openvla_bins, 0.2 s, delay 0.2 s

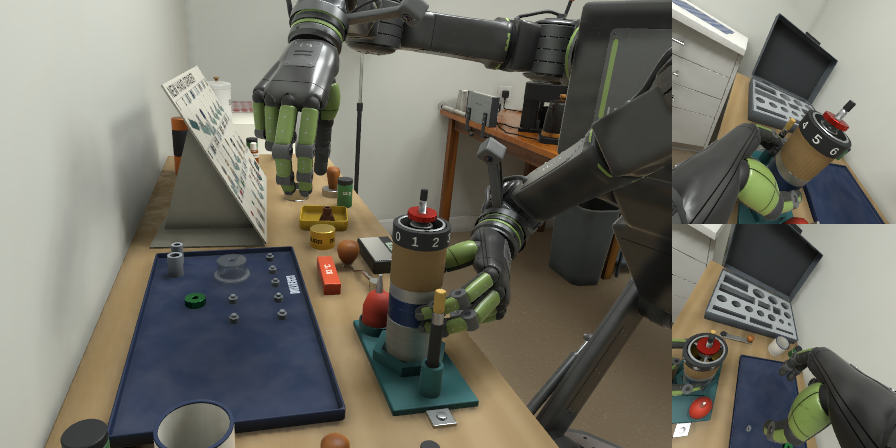R -29 -56 565, -3 94 35, -28 33 -90, 63, tips 15 8 124, 24 85 125, 7 86 126, -10 40 66, -21 40 59. L 88 85 567, -90 42 -13, -29 -35 89, 47, tips 15 -16 124, 24 -79 126, 6 -79 125, -10 -43 56, -22 -42 50. Base. Camera 350, 3 -94 -35

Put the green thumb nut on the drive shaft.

97 137 144 126 149 136 166 128 128 128 128 128 128 128 128 128 128 128 128 128 128 128 128 128 128 128 128 128 87 128 128 128 128 128 128 128 128 128 128 128 128 128 128 128 128 128 128
